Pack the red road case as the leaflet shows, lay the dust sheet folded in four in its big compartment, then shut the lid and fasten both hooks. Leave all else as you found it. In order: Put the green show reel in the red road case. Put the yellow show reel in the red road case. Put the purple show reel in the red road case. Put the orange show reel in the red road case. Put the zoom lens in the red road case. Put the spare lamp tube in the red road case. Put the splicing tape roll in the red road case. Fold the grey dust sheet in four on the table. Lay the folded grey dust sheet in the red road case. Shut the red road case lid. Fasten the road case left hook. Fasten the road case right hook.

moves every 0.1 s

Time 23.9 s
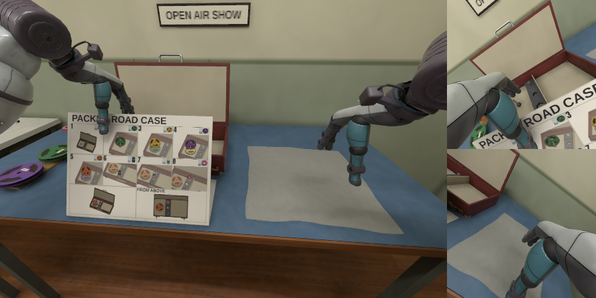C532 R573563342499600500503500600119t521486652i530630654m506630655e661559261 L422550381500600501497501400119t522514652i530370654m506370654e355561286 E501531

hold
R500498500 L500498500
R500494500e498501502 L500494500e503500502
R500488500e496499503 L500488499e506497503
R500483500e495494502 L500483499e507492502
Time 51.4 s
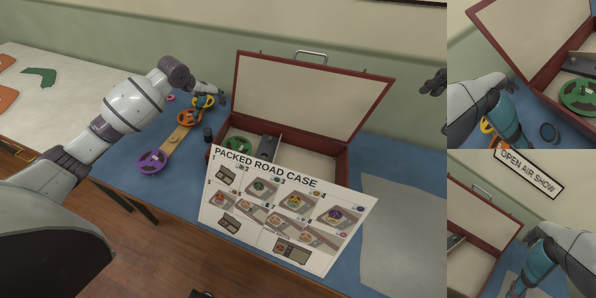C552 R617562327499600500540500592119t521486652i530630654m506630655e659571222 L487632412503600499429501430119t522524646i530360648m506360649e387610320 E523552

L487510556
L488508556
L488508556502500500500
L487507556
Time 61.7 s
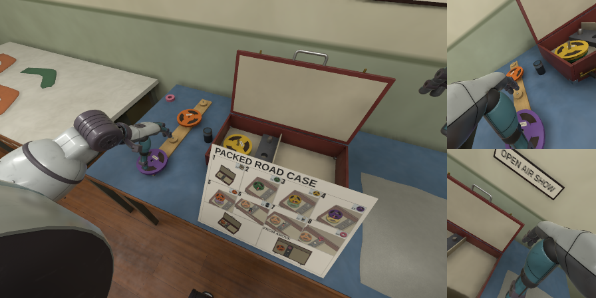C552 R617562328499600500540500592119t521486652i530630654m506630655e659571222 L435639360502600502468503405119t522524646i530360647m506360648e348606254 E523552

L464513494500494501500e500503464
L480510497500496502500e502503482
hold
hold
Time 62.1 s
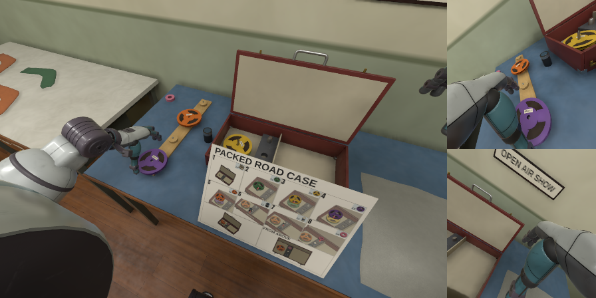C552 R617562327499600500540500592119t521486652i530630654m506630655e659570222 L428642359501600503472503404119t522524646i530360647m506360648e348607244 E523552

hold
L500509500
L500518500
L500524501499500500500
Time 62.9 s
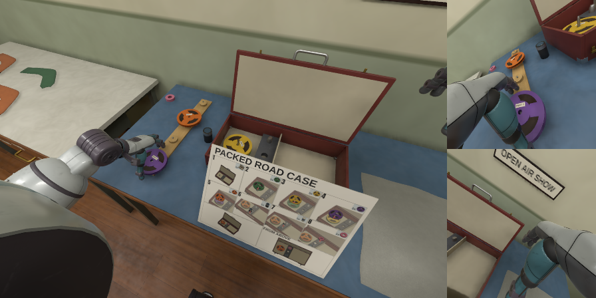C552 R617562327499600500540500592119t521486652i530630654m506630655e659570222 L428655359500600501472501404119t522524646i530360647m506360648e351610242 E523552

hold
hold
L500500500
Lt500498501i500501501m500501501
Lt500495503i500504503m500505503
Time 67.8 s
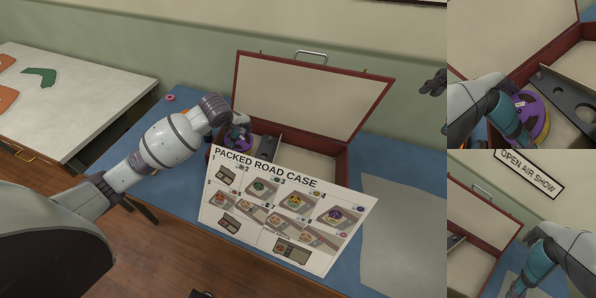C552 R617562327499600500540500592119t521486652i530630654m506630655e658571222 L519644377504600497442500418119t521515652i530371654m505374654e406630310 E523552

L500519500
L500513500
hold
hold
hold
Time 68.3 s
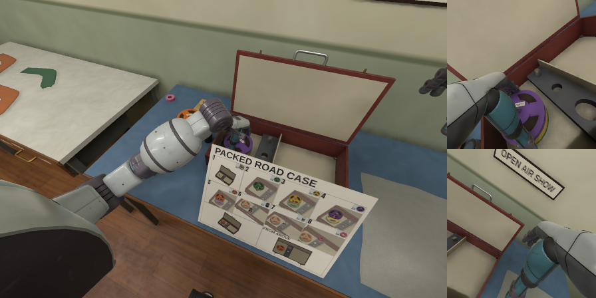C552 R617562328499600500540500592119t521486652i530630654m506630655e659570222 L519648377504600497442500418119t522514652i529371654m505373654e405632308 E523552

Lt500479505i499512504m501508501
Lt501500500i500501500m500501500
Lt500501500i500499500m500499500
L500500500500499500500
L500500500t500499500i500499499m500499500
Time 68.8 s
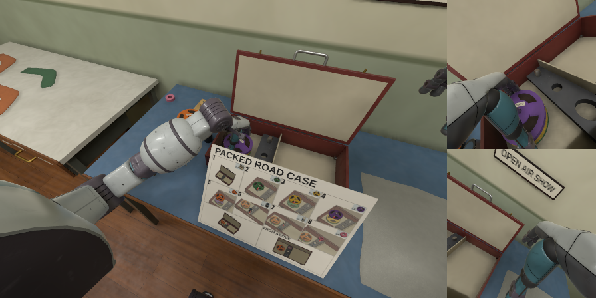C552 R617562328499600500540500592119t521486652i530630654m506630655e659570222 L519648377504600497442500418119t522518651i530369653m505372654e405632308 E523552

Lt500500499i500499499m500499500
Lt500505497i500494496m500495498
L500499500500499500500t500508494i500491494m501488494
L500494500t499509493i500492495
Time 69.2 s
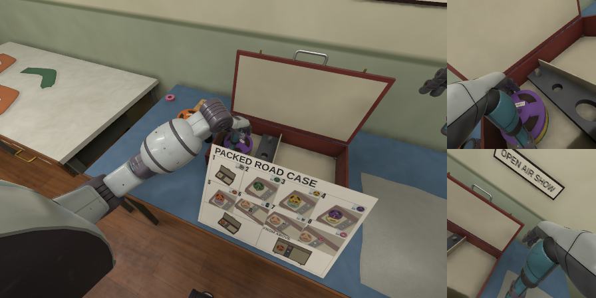C552 R617562328499600500540500592119t521486652i530630654m506630655e659571222 L519648377504600497443500418119t522522648i530365650m505367652e406632308 E523552

L500486500t500503498i500496498
L500476500t500499501
L499468501
L494462505499501500500t500499499
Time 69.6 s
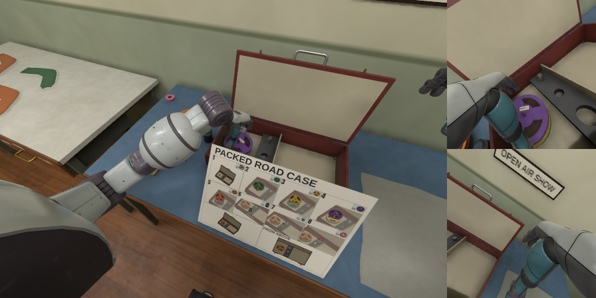C552 R617562328499600500540500592119t521486652i530630654m506630655e659570222 L519640377504600498444500417119t522524646i530360648m506359648e407630311 E523552

L486461511500502501500
L473476521500502501500
L461494528500502500500
L455507533500501500500
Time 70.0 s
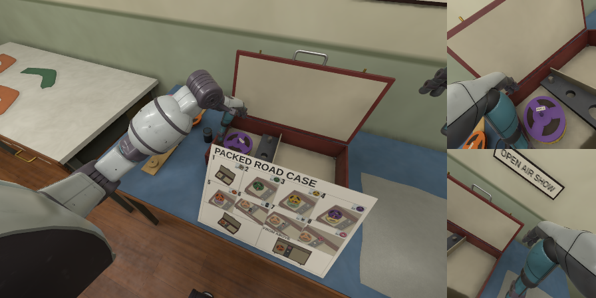C552 R617562328499600500540500592119t521486652i530630654m506630655e658571222 L509630385503600498441500419119t522524646i530361648m506359648e401624315 E523552

L454511533501501500500
L456513534
L456513534501501500500
L458512536
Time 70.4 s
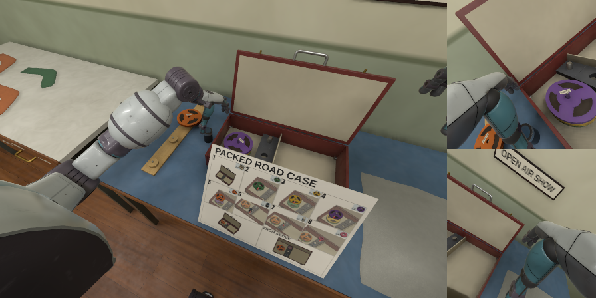C552 R617562327499600500540500592119t521486652i530630654m506630655e659571222 L491634399503600499440501420119t522524646i530361648m506359648e389618313 E523552

L458511537501501501500
L459509537
L458507537502501501500
L458505536
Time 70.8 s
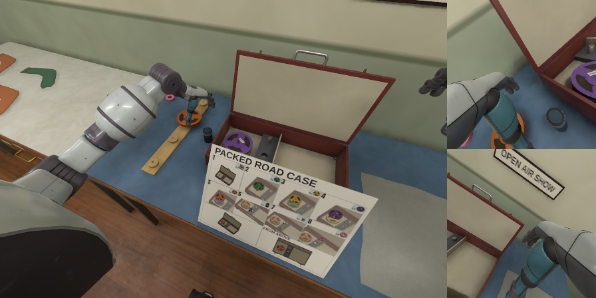C552 R617562327499600500540500592119t521486652i530630654m506630655e659570222 L475638414502600500439501421119t522524646i530361648m506359648e383613313 E523552

L459506535
L465508529501500500500
L474511522
L486508512
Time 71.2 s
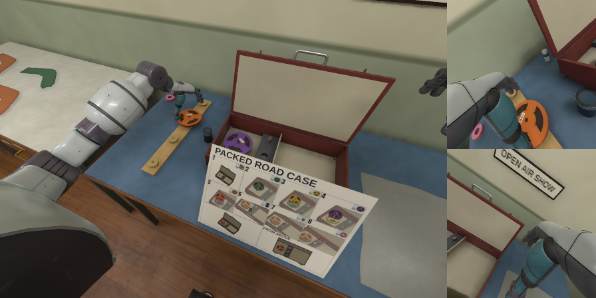C552 R617562327499600500540500592119t521486652i530630654m506630655e659571222 L460641426502600500438501421119t522524646i530361648m506359648e381610314 E523552

L495503504
hold
hold
L501509499501500500500
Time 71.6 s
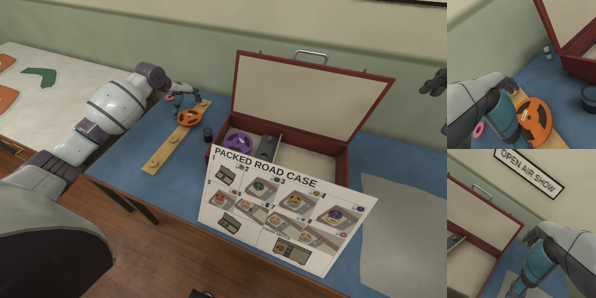C552 R617562328499600500540500592119t521486652i530630654m506630655e658570222 L459642427502600501438502421119t522524646i530361648m506359648e380609314 E523552

L501519499
L501525499501501501500
L500523500
L501522499
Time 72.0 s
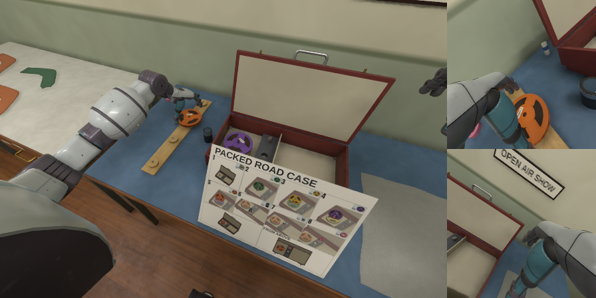C552 R617562327499600500540500592119t521486652i530630654m506630655e659570222 L459650427501600502438502422119t522524646i530361648m506359648e381612312 E523552

L501520498
L501512499
hold
hold
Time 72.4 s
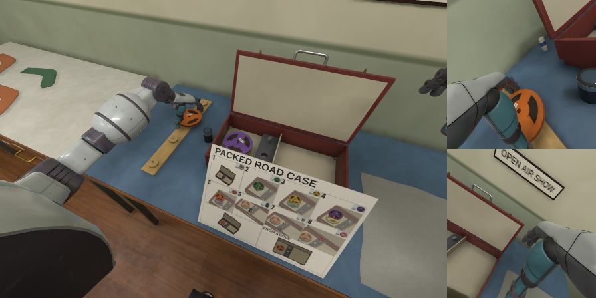C552 R617562328499600500540500592119t521486652i530630654m506630655e659570222 L459656427501600502438502422119t522524646i530361648m506359648e382614311 E523552

hold
Lt500497502i500503502m500503502
Lt500494504i500506504m500507504
Lt500490506i500510506m500510506
Lt500489505i500511505m500511504
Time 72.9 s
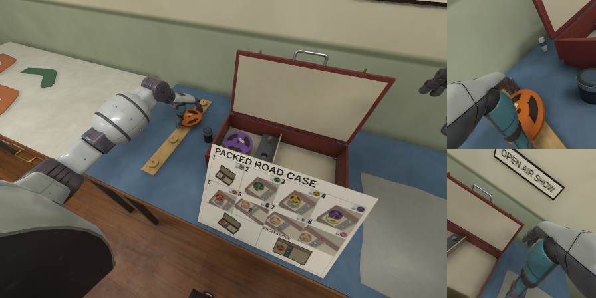C552 R617562328499600500540500592119t521486652i530630654m506630655e659570222 L459656427501600502438502422119t521519650i530365651m506365652e382614311 E523552

Lt500488503i500512503m500511502
Lt500498500i500501500m500511500
Lt500494502i500502501m500502501
Lt500479505i500510503m500505501
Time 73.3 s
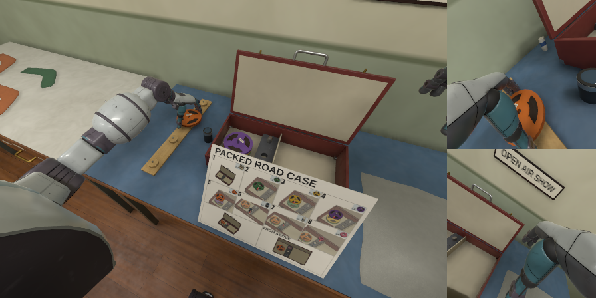C552 R617562327499600500540500592119t521486652i530630654m506630655e659570222 L459656427501600502438502422119t522516651i530370653m506374654e382614311 E523552

Lt500463506i499521505m500509502
Lt501459505i499525505m500514501
L500498500t501462505i499525505
L500493500m501515501
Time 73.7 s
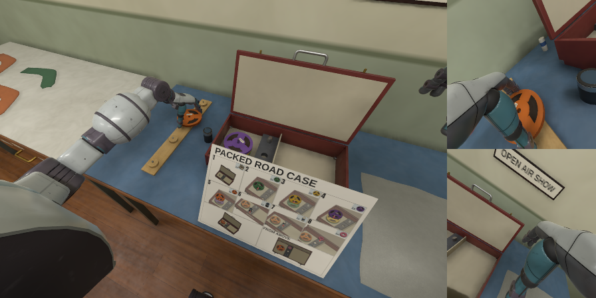C552 R617562328499600500540500592119t521486652i530630654m506630655e659571222 L459655427501600502438502422119t521512652i530370653m505372654e382614311 E523552

L500485501
L500478501
L505474496
L514471489
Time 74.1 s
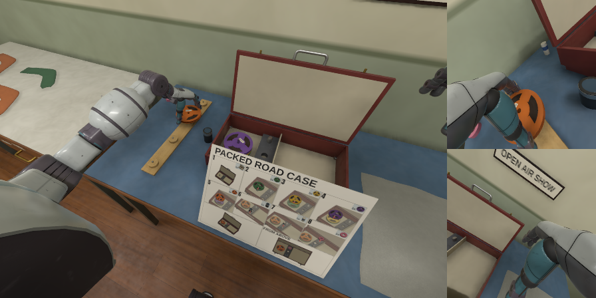C552 R617562327499600500540500592119t521486652i530630654m506630655e659570222 L460648427501600502438502422119t521513652i530370653m506372654e381612312 E523552

L525471481
L534475474
L540481469
L542485467
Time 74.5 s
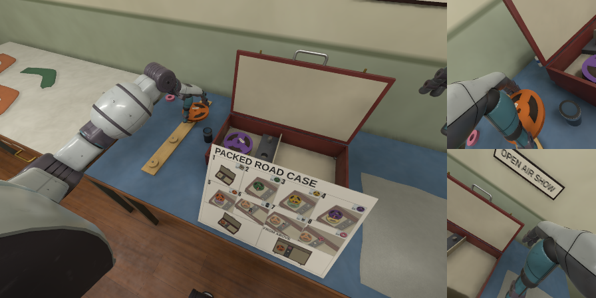C552 R617562328499600500540500592119t521486652i530630654m506630655e659570222 L472638417501600503438503422119t521513652i530370653m506372654e382612313 E523552

L542487467
L542489466500501500500
L541490465
L541492463
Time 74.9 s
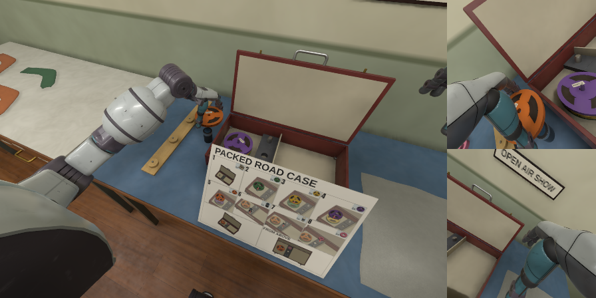C552 R617562328499600500540500592119t521486652i530630654m506630655e659570222 L489633402501600503437503422119t521513652i530370653m506372654e388616314 E523552

L541494464
L542497464499501500500
L542499466
L542500467
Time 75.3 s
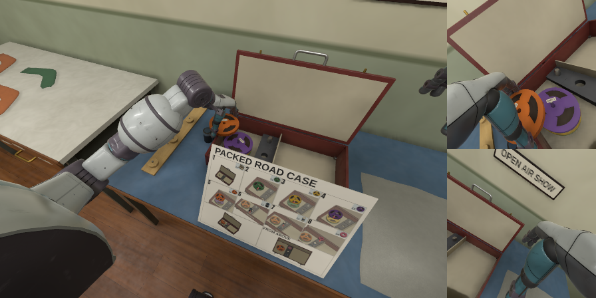C552 R617562328499600500540500592119t521486652i530630654m506630655e659570222 L506632388501600503437502422119t521513652i530370653m506372654e397622315 E523552

L539503470
L531507475
L520508484
L509505493
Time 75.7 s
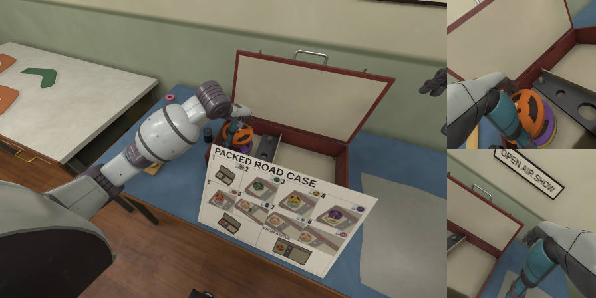C552 R617562328499600500540500592119t521486652i530630654m506630655e658570222 L519634378501600502437502422119t521513652i530370653m506372654e406627314 E523552

hold
hold
hold
L499505498
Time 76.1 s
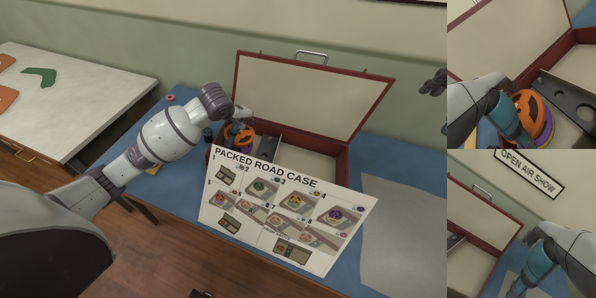C552 R617562327499600500540500592119t521486652i530630654m506630655e659570222 L519634377501600502437502423119t521513652i530370653m506372654e406627314 E523552

L498509497
L498512497
L499510499
L500511500
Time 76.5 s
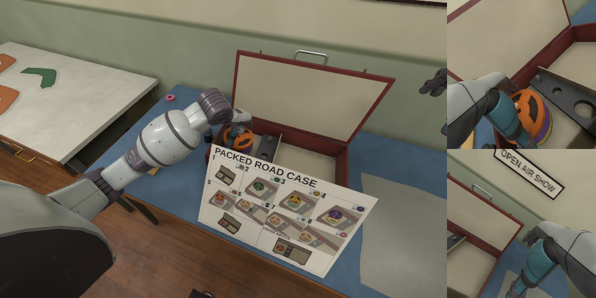C552 R617562327499600500540500592119t521486652i530630654m506630655e659570222 L519639376501600502437502423119t521513652i530370653m506372654e405629312 E523552

L501511501
L500514500
L500516500
L500512500
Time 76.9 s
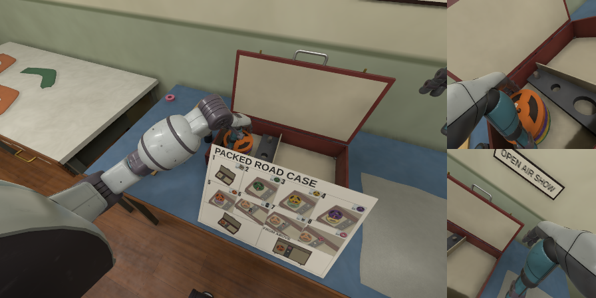C552 R617562327499600500540500592119t521486652i530630654m506630655e658570222 L519644376501600502437502423119t521513652i530370653m506372654e404630309 E523552

hold
hold
L500501499t502463505i498526505
Lt501472505i498519504m501511501
Lt500491503i499506502m500504501
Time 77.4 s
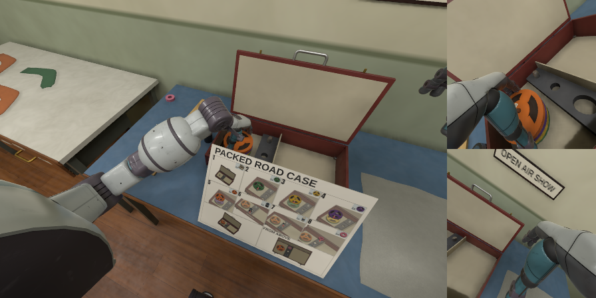C552 R617562328499600500540500592119t521486652i530630654m506630655e659571222 L519645376501600503437503423119t521513652i530370653m506372654e404630309 E523552

Lt499500500i501500500m500499500
Lt500499500i500499499
Lt500499500i500500499m500499500
L500501500500499500500t501500500i500499499m500499500
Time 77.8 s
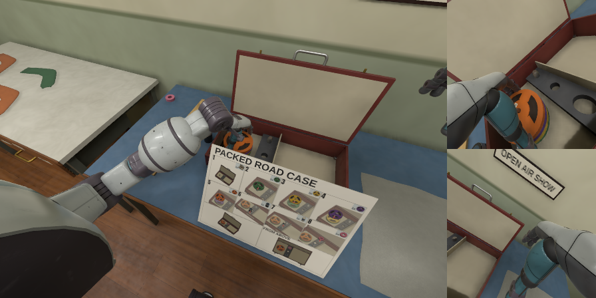C552 R617562327499600500540500592119t521486652i530630654m506630655e659570222 L519645376501600502437502422119t521515651i530369652m505370654e404630309 E523552

Lt500502499i500497498m500497499
Lt500507497i500492496m500493497
L500498500t500510495i500490494m500490495
L500493500t500508495i500491494m500492495
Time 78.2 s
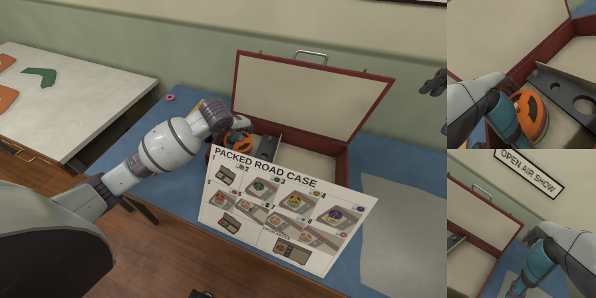C552 R617562327499600500540500592119t521486652i530630654m506630655e659570222 L519645376501600502437502422119t521523648i530360647m505362651e404631309 E523552

L500486501t500504497i500496497
L500476501t500500499i499499500
L498468500i499502502
L488468495500504500500
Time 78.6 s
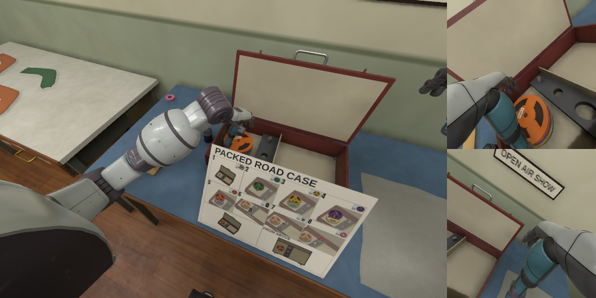C552 R617562328499600500540500592119t521486652i530630654m506630655e658570222 L518635376501600503437503422119t521524646i530358647m505359648e405628312 E523552

L477475490500509500500i500502501
L470484486500511500500
L470491486499509500500m500501500
L481498490499506500500
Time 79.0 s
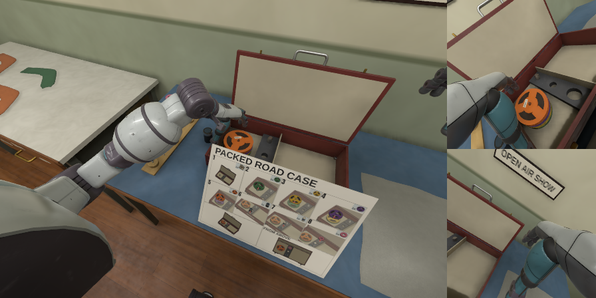C552 R617562328499600500540500592119t521486652i530630654m506630655e659571222 L507629371501600503428503431119t521524646i530360647m505359648e393622311 E523552

L493500496
hold
hold
hold
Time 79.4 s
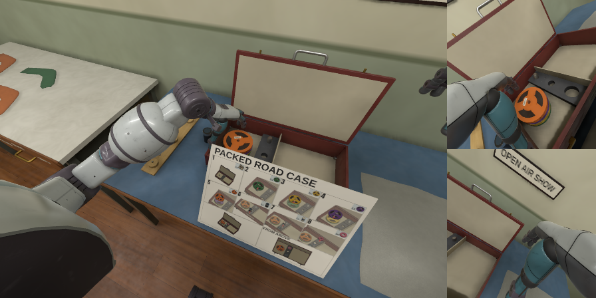C552 R617562327499600500540500592119t521486652i530630654m506630655e658570222 L506629371501600503427503432119t521524646i530360647m505360648e390621310 E523552

B504504500
B510512501
B517520502
B522527502
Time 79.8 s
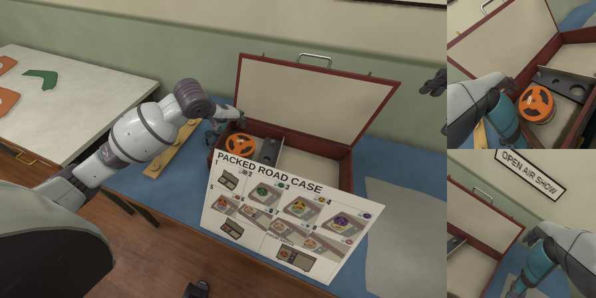C552 R617562328499600501540500592119t521486652i530630654m506630655e659571221 L506629371501600503427503432119t521524646i530360647m505360648e391621310 E523552

B527532502
B528534502
B527532502
B524528502
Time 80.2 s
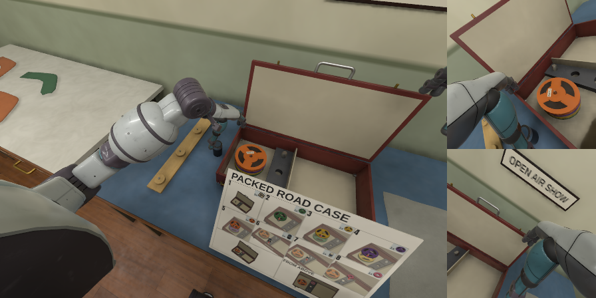C552 R617562327499600500540500592119t521486652i530630654m506630655e660570220 L507629370501600502427502432119t521524646i530360647m505360648e392621308 E523552

B519522502
B512514501
B505506501
hold
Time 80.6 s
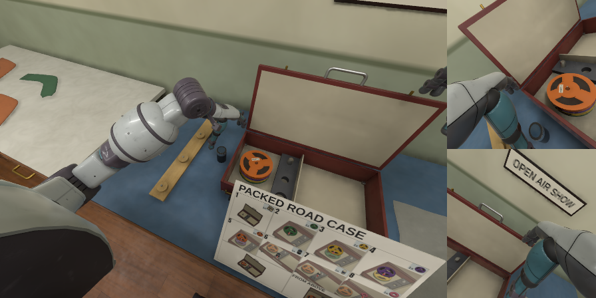C552 R617562327499600500540501592119t521486652i530630654m506630655e659570221 L507629370501600502427502432119t521524646i530360647m505360648e391621310 E523552

hold
hold
hold
hold
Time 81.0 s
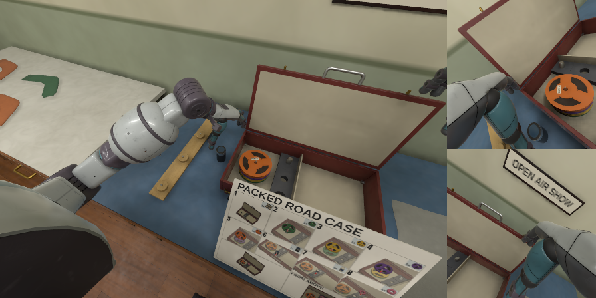C552 R617562327499600500540500592119t521486652i530630654m506630655e659570222 L507629371501600503427502432119t521524646i530360647m505360648e391621310 E523552

hold
hold
hold
hold
